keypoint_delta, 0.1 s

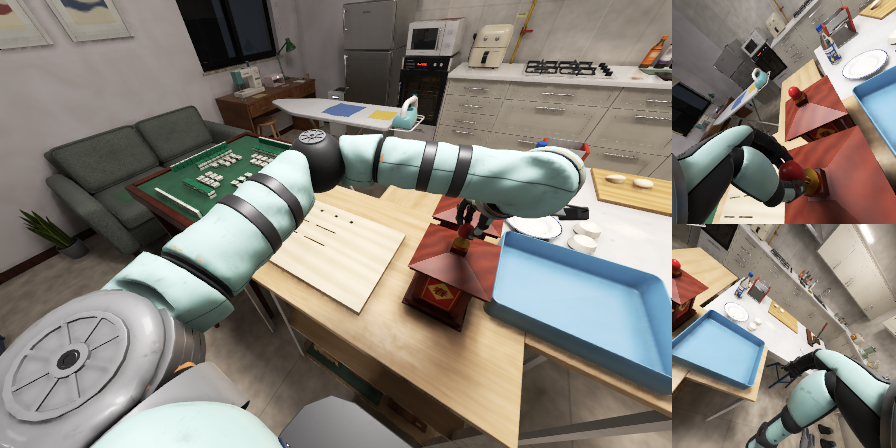R 448 182 16, 0 100 0, 83 1 56, 81, tips 13 -10 103, 18 89 104, 3 90 105. L 255 343 332, 0 100 0, -7 0 -100, 23, tips 13 -21 104, 18 -56 105, 3 -57 105. Base. Head 33 38. Camera 610, -4 69 73, 100 6 0

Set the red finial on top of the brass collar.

L499501500500499516498499486t501487497i500508498m500505498 B500500500 E499499
